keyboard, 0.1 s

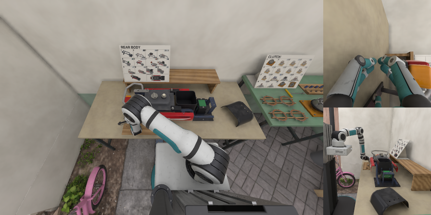R -308 859 504, -48 33 82, 71 -40 58, 83, tips 0 -16 146, 16 -5 147, 10 13 147, -65 96 130, -15 -5 147. Base. Head 0 57. Camera 906, 0 84 54, 100 0 0

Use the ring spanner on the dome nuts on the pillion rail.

> a1 s1 x2 ring -2 -3 1
